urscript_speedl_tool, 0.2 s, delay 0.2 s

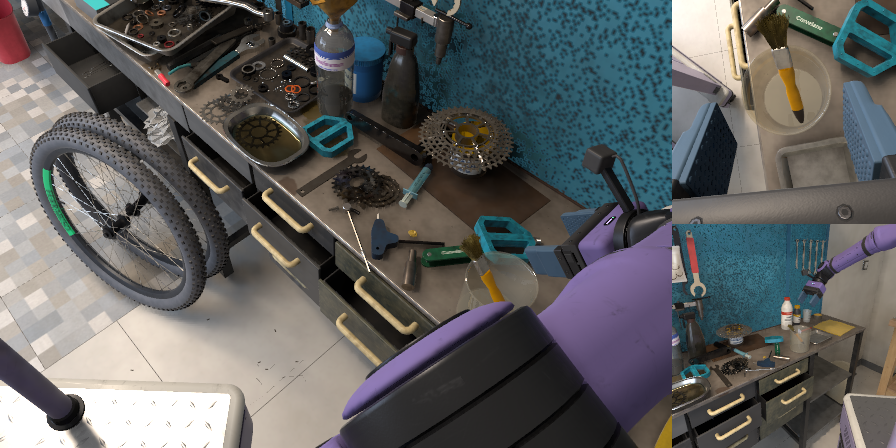R 282 561 400, -45 74 50, 74 0 67, 70. Camera 806, -1 79 61, 100 1 0

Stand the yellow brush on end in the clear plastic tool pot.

halt
